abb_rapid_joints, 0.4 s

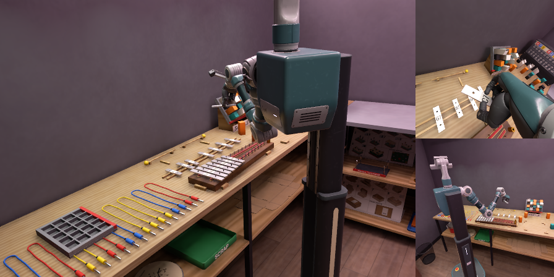R joints -17 28 93 109 14 -97 29, 50 -695 250, 22 -6 -97, -27 -96 0, 9, tips 18 30 107, 18 62 108, 6 45 63, -10 42 56, -22 42 51. Torso joints 801. Base. Camera 490 884 670, -20 -92 -34, -97 24 -6
MoveAbsJ [-16.5,28.1,93.5,108.8,14.3,-97.4,29.0], vmax, fine, tool0;
g_MoveTo 8.8;
Set_thumb [17.8,29.9,106.7];
Set_index [17.7,62.4,108.4];
Set_middle [6.5,45.0,62.8];
Set_ring [-10.4,42.0,56.2];
Set_little [-22.1,41.9,51.0];
Set_torso [800.7];
Set_base [0.0,0.0,0.0];

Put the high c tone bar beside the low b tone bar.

MoveAbsJ [-16.6,28.2,93.5,108.7,14.4,-97.4,29.0], vmax, fine, tool0;
g_MoveTo 0.0;
Set_thumb [17.9,34.4,103.9];
Set_index [18.8,54.9,104.9];
Set_middle [6.5,44.2,63.3];
Set_ring [-10.1,41.8,56.4];
Set_little [-21.7,41.9,50.8];
Set_base [56.7,32.5,-1.4];
